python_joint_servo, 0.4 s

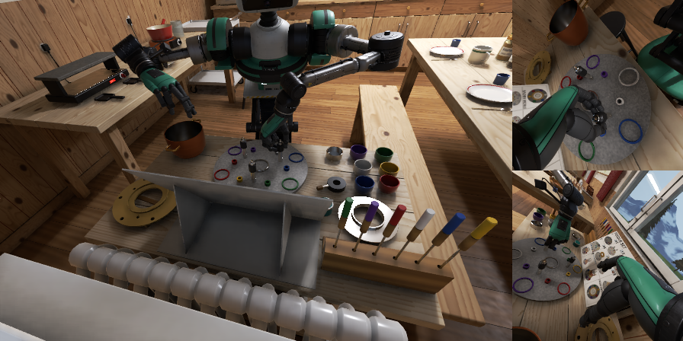R joints 79 76 -42 107 113 -65 -28, 545 -250 944, 14 21 -97, 55 79 25, 96, tips 15 -12 123, 23 106 124, 6 106 125, -10 40 67, -21 39 60. L joints 112 35 -97 99 103 -69 -35, 507 47 785, 3 31 -95, 10 95 31, 20, tips 15 -29 124, 24 -63 125, 7 -64 125, -10 -43 56, -22 -42 51. Torso joints 116. Base. Camera 1156 61 1261, -73 -12 -67, -9 99 -7
right.servo_j([1.377, 1.324, -0.736, 1.862, 1.970, -1.127, -0.495])
right.gripper.move(0.096)
right.move_thumb(0.015, -0.012, 0.123)
right.move_index(0.023, 0.106, 0.124)
right.move_middle(0.006, 0.106, 0.125)
right.move_ring(-0.010, 0.040, 0.067)
right.move_little(-0.021, 0.039, 0.060)
left.servo_j([1.953, 0.608, -1.689, 1.722, 1.804, -1.208, -0.611])
left.gripper.move(0.020)
left.move_thumb(0.015, -0.029, 0.124)
left.move_index(0.024, -0.063, 0.125)
left.move_middle(0.007, -0.064, 0.125)
left.move_ring(-0.010, -0.043, 0.056)
left.move_little(-0.022, -0.042, 0.051)
torso.move(0.116)
base.move(0.000, 0.000, 0.000)

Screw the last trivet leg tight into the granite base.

right.servo_j([1.379, 1.326, -0.733, 1.862, 1.972, -1.129, -0.495])
right.move_ring(-0.010, 0.040, 0.066)
left.servo_j([1.917, 0.486, -1.641, 1.580, 1.935, -1.495, -1.528])
left.gripper.move(0.005)
left.move_thumb(0.016, -0.045, 0.119)
left.move_index(0.023, -0.057, 0.123)
left.move_middle(0.006, -0.056, 0.122)
left.move_ring(-0.011, -0.042, 0.056)
left.move_little(-0.021, -0.042, 0.051)
torso.move(0.115)
